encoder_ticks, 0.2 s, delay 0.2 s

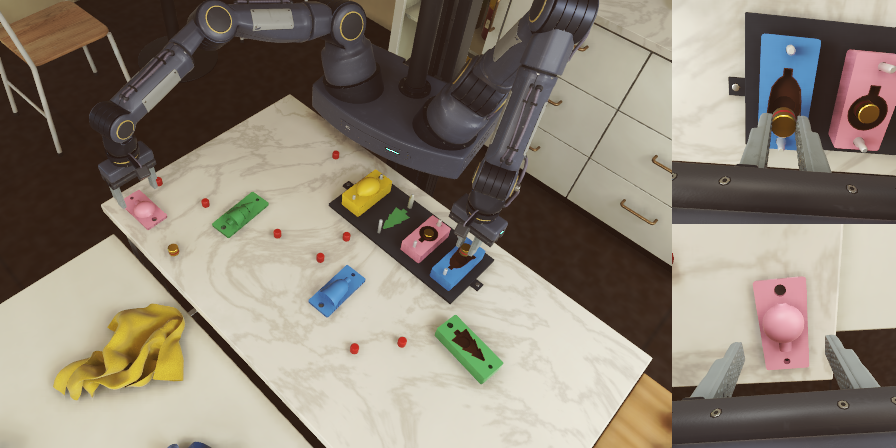R joints 20 69 27 36 -46 78 -82, 661 -351 928, 0 0 -100, 99 -15 0, 76. L joints 8 20 -21 121 -20 32 -20, 341 352 947, 0 0 -100, -17 -98 0, 22. Torso joints 591. Base. Camera 1134 477 1956, -52 -31 -79, -57 82 5
2281,2829,2351,2460,1526,2932,1117,76,2134,2278,1811,3429,1818,2415,1818,22,591,0,0,2048

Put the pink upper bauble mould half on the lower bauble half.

2287,2844,2346,2463,1524,2913,1117,76,2141,2296,1810,3437,1815,2383,1815,0,591,0,0,2048
